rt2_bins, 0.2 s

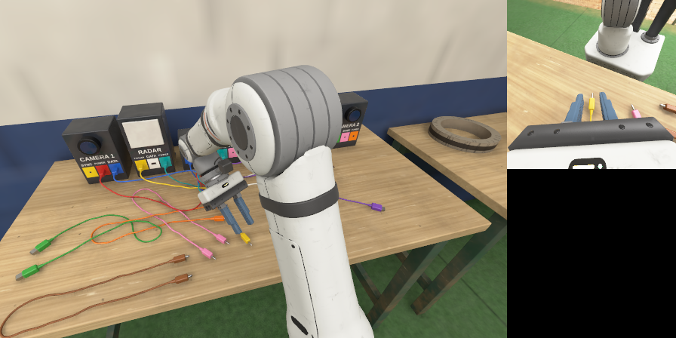R 391 81 59, -58 -39 -71, -56 83 0, 30. Base. Head -12 38. Camera 8 133 530, 77 -16 -61, -20 -98 0

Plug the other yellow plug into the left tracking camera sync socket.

0 127 127 125 128 129 127 186 128 128 128 128 128
